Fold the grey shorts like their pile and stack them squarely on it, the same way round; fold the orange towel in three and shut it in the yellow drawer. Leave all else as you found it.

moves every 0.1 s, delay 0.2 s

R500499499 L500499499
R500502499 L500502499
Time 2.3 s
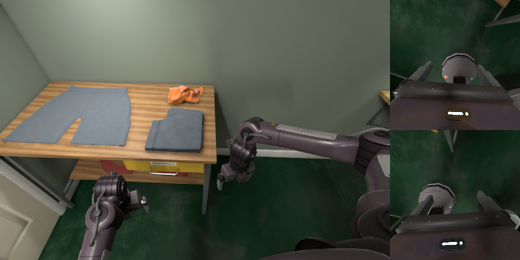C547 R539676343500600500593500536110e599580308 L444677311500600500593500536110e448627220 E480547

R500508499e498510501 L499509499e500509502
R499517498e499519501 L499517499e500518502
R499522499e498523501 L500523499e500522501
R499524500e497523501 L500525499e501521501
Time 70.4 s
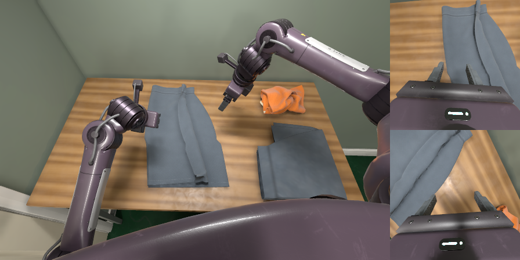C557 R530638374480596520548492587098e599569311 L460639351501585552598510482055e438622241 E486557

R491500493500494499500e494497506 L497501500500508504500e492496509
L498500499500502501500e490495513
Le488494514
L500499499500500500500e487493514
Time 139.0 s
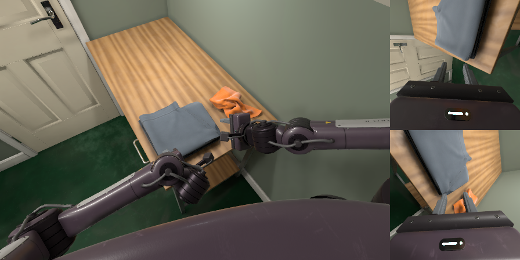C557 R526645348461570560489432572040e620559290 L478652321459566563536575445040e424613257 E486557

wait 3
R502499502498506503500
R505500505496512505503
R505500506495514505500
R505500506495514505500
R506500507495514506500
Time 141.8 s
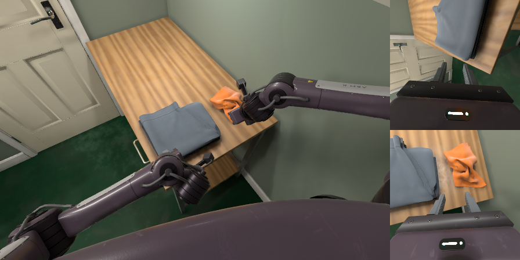C557 R543649366497585553590479538048e612562301 L478652321459566563536575445040e424613257 E486557

R509503507500514503500
R508503507500513503500
R508504508500514503500
R509504508500514503500
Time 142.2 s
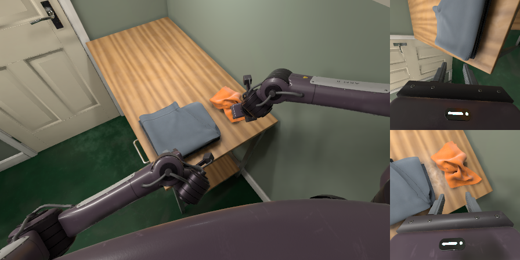C557 R548650370505585553597484517051e609563303 L478652321459566563536575445040e424613257 E486557

R509504508500514503500
R510504507500514503500
R509505507500513503500
R509505507500513503500
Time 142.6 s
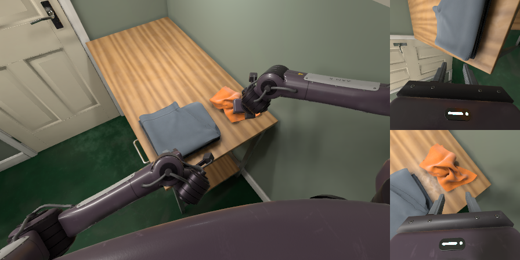C557 R552653375512585551599489496051e607565305 L478652321459566563536575445040e424613257 E486557

R509505507500514503500
R508506507500514503500
R508506507500514503500
R508507506500514503500e491504507
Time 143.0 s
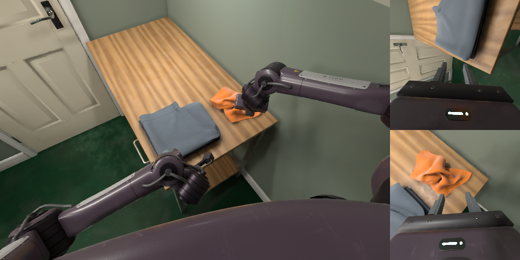C557 R556656378518586547597494475051e604567307 L478652321459566563536575445040e424613257 E486557

R508506506501514503500e490503507
R508506506501514503500
R509507505500513503500
R508507506500510502500
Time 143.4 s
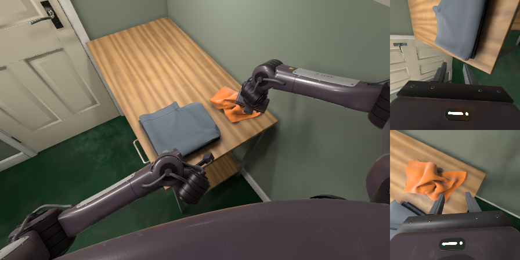C557 R560659382523587543589499455051e600569309 L478652320459566563536575445040e424613256 E486557

R507508506500507500500
R506509505500505500500
R507510505500505500500
R507511505500505500500
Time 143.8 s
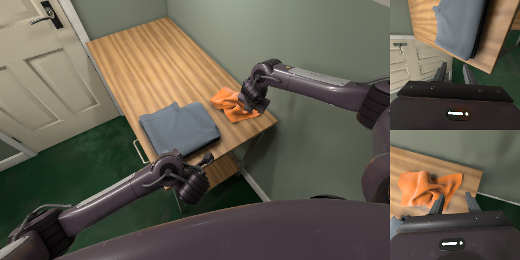C557 R564663385527588539581501441051e597572311 L478652320459566563536575445040e424613257 E486557

R507512505500505499500
R507513505501505499500
R506514505501506500500e488513502
R506514505500506500500e487515501
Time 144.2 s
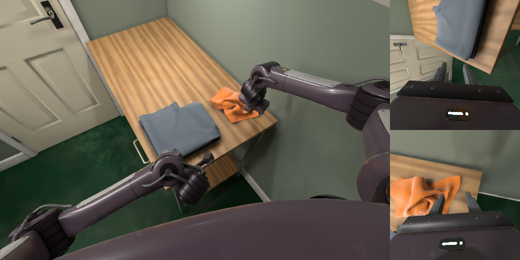C557 R567669388531588536576500435051e593575312 L478652320459566563536575445040e424613257 E486557

R507514504500505500500e486513502
R507515504500505499500e486513501
R506514503500505499500
R503508501
